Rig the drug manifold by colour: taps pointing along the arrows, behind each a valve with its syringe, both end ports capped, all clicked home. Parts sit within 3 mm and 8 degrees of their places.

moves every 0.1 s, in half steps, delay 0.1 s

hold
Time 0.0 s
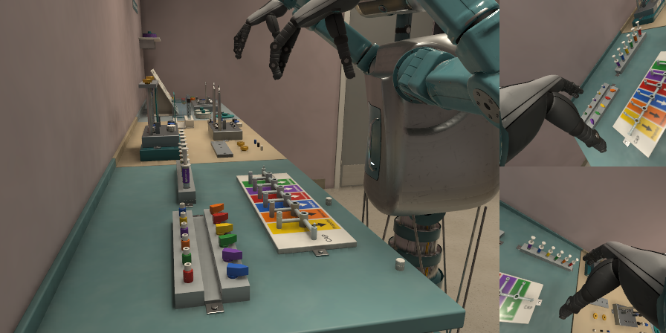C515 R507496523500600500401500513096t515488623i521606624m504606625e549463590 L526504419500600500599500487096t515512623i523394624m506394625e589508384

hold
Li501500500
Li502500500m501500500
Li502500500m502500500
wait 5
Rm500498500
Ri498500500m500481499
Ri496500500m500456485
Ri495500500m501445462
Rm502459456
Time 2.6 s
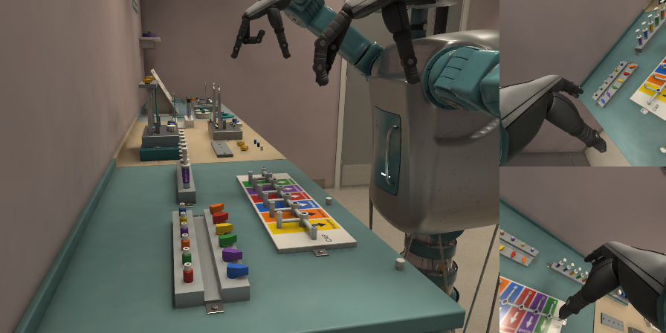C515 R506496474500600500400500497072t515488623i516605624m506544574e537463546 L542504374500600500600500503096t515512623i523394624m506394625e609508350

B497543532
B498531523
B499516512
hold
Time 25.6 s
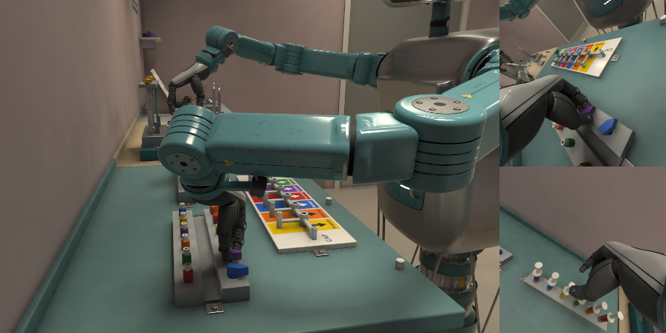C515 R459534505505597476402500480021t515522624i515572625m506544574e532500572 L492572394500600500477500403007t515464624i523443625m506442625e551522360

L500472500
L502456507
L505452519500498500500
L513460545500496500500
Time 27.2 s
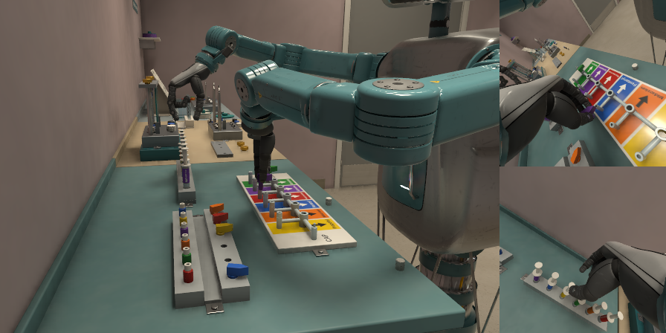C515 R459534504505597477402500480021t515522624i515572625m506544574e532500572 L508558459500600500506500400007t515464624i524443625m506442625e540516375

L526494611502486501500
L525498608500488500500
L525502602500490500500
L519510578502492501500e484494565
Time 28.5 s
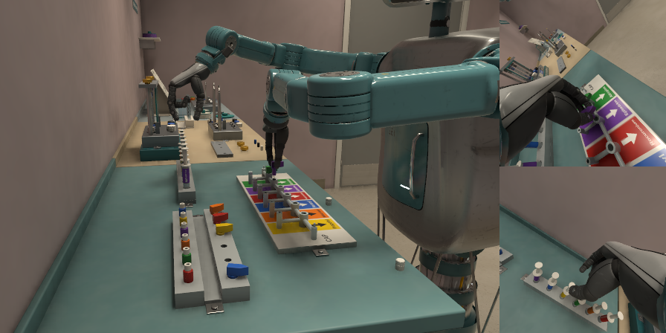C515 R459534505505597476402500480021t515522624i515572625m506544574e532500572 L516562491500600500522500402007t515464624i524443625m506442625e533515396

L501510498
L498514499498498499500
L500518500
L500516500
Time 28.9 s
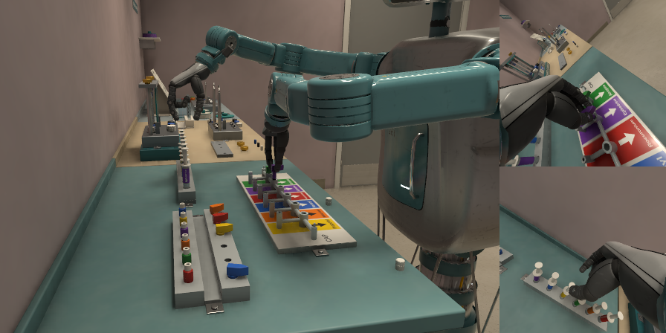C515 R459534505505597476402500480021t515522624i515572625m506544574e532500572 L516565491500600499525499403007t515464624i524443625m506442625e533517397

hold
hold
hold
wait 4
L499506502t500492497i499505498m500504498
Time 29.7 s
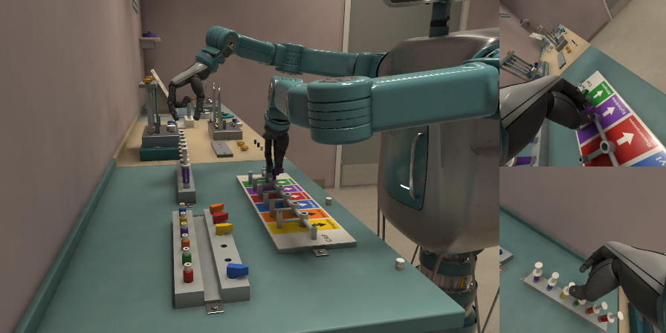C515 R459534505505597476402500480021t515522624i515572625m506544574e532500572 L516566491500600499525499403007t515464624i524443625m506442625e533517397

L499512502t500501500i500501500m500501500
L500512500i500499500m500499500
L500508500t500501500i500498500m500498500
Lt500501500i500497500m500497500
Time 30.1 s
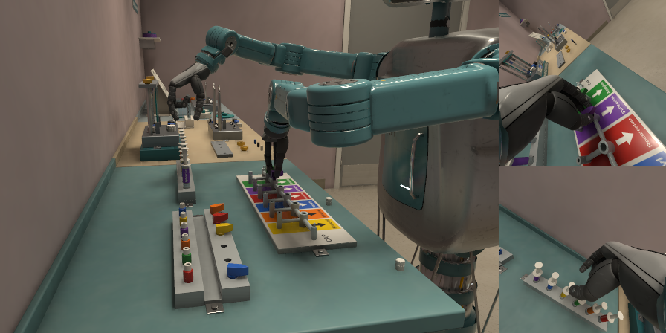C515 R459534505505597476402500480021t515522624i515572625m506544574e532500572 L516568491500600499525499403011t515467624i524442626m506440625e533518397

L502496501t500502500i500497500m500497500
L502480501t500508500i500491500m500492500
L500466496
L490474475
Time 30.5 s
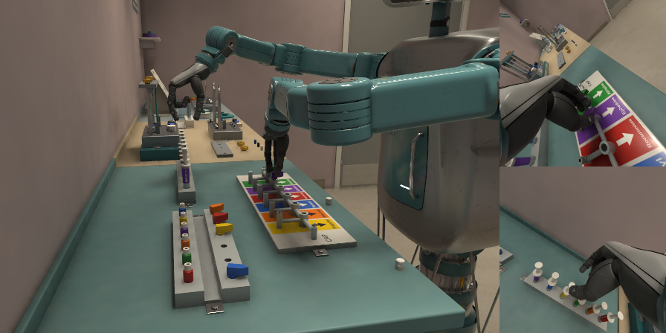C515 R459534505505597476402500480021t515522624i515572625m506544574e532500572 L516564491500600499525499403024t515473624i524434625m506434625e533517396

L485492456
L490504464
L497508486
L501514498
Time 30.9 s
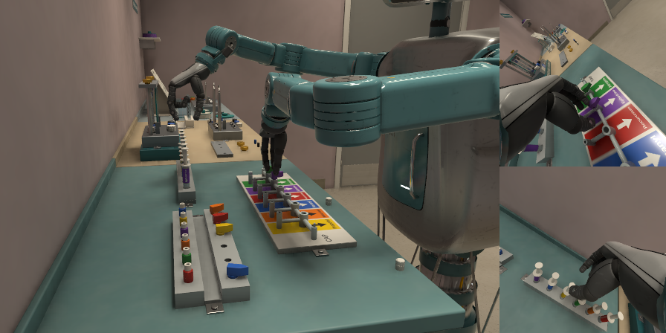C515 R459534504505597476402500480021t515522624i515572625m506544574e532500572 L514564485500600500525500403028t515475624i524432625m506432625e534517391

L501518498
L500520496500500500500
L500526494e501506496
L500534494i499498501
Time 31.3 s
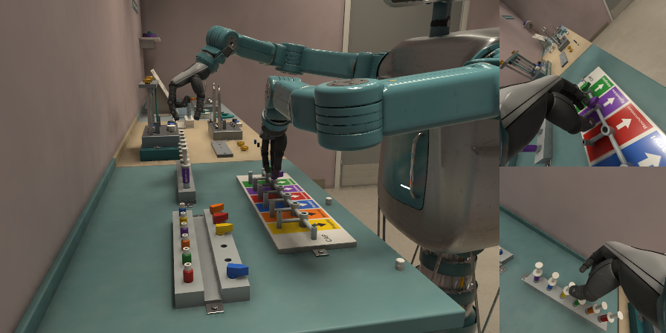C515 R460534505505597476402500480021t515522624i515572625m506544574e532500572 L514565485499600502525502403027t515475624i524433625m506432625e535518390

L499538491
L500538489
Li500496502
Li500496502
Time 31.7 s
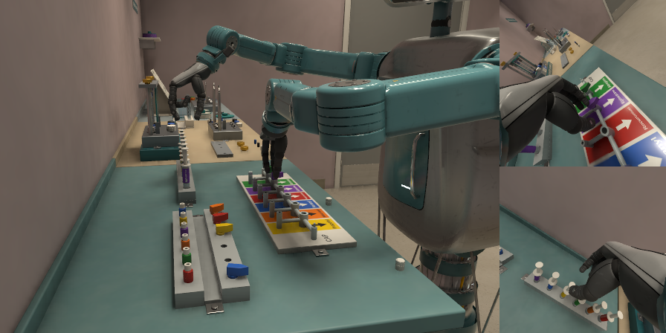C515 R460534505505597476402500480021t515522624i515572625m506544574e532500572 L514565485499600504524504403027t515475624i523434624m506432625e535518389

hold
Li500495502
L498526493
L500514496
L498502499i500495502
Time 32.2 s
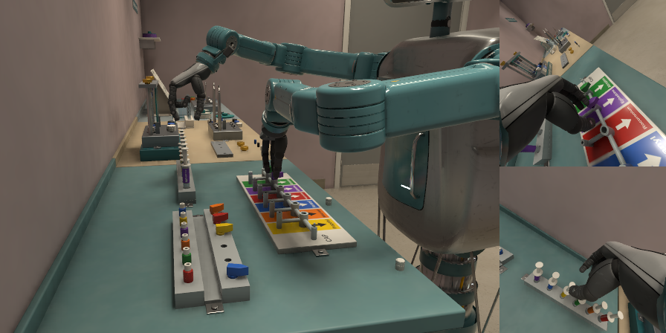C515 R460534504505597476402500480021t515522624i515572625m506544574e532500572 L514565485500600503524502403028t515475624i524432625m506432625e535518390

L497492501
L496478499
L493468491497498501500i501500500
L481472465500496500500i500503499
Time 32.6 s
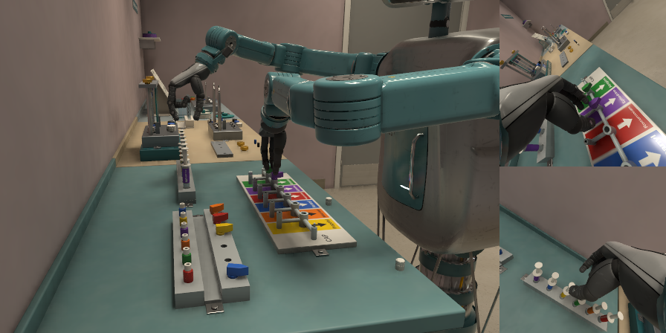C515 R459534505505597476402500480021t515522624i515572625m506544574e532500572 L513561484500600500525500403030t515475624i524428627m506432625e534515390

L469482441500494500500
L455496421500492500500
L449506410500490500500i500501500e525500439
L447512403500488500500e528502438
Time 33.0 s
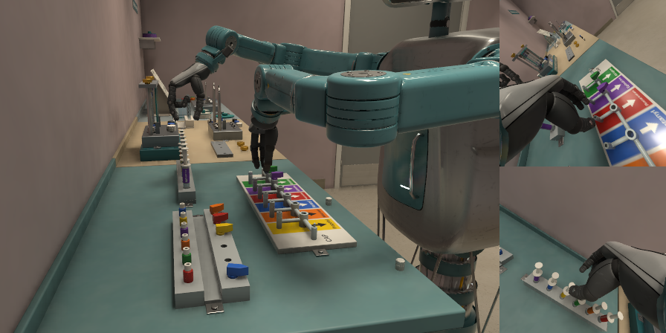C515 R459534505505597476402500480021t515522624i515572625m506544574e532500572 L505559469500600500530500405029t515475624i524431626m506432625e538515379

L446514400498486499500e530506443
L445514402498488499500e529508451
L445514402500488500500e526504459
L447514405500488500500e528508461
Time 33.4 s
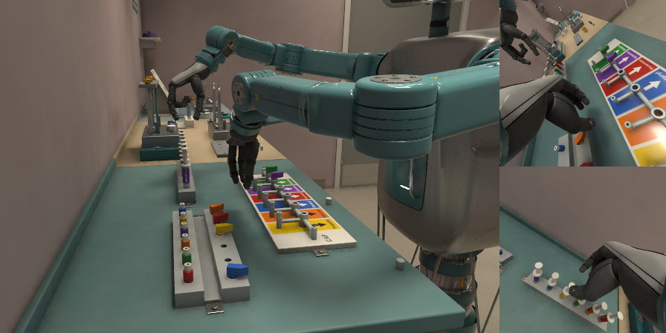C515 R459534505505597476402500480021t515522624i515572625m506544574e532500572 L494562448500600500539500408028t515475624i524431626m506432625e544516368

L449516410500490500500e521510472
L461524429499492502500
L474534451497494501500
L486538475498496499500
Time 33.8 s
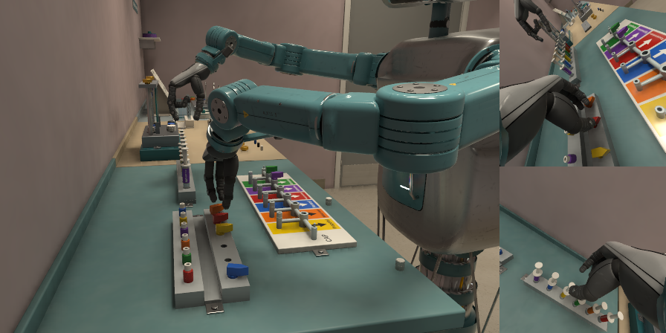C515 R459534504505597476402500480021t515522624i515572625m506544574e532500572 L485567432500600500545500411028t515475624i524431626m506432625e548519363

L497538492
L500524500
hold
hold
